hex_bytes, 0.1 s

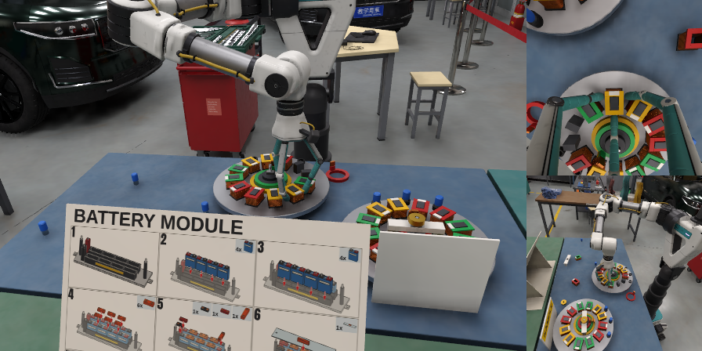R 47 525 843, 0 100 -2, -100 0 -6, 47, tips 0 -30 199, 26 14 199, -26 15 199. Base. Camera 573, -2 49 87, 100 4 0

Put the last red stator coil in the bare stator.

8028007B1800800800B92800800800800800800800800800800800800
